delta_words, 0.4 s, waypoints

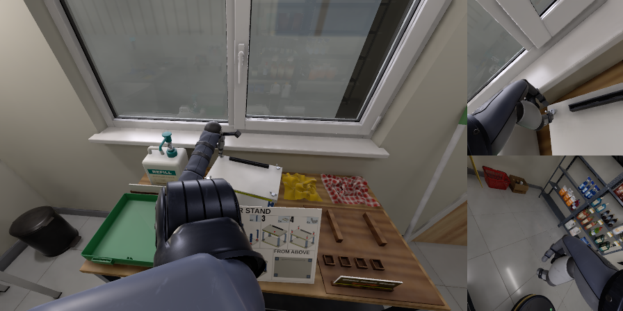R 544 490 -20, 0 100 -1, 43 -1 -90, 7, tips 15 31 125, 16 62 125, 6 44 75, -9 41 66, -21 39 59. L -65 566 727, -1 100 0, -5 0 -100, 6, tips 15 -31 125, 15 -62 125, 6 -43 74, -10 -40 66, -22 -39 59. Base. Head 72 39. Camera 797, 0 63 78, 100 0 0

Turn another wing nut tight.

R right 0 tipaway 0 open 1t500500500i500500500m500500500r500500499l499500499 L near 1 tipaway 3 ccw 54 tipright 6 close 1t499500500i500499500m500500500r500500500l500500499 B500500500 E499500
